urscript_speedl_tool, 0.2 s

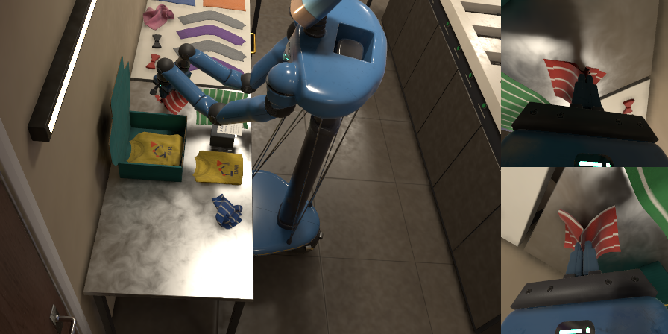R -157 1566 1668, -23 97 0, 79 19 -59, 6. L -207 1567 1604, -7 97 22, -79 -19 59, 2. Base. Camera 1653, 10 79 61, 99 -13 0

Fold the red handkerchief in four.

speedl(in_tool([-0.016, -0.006, -0.092, 0.31, 0.00, -0.04]), a=5) # right
rq_move(255) # right
speedl(in_tool([-0.002, 0.010, -0.088, -0.31, 0.00, 0.04]), a=5) # left
rq_move(255) # left
set_base([0.000, 0.000, 0.00])
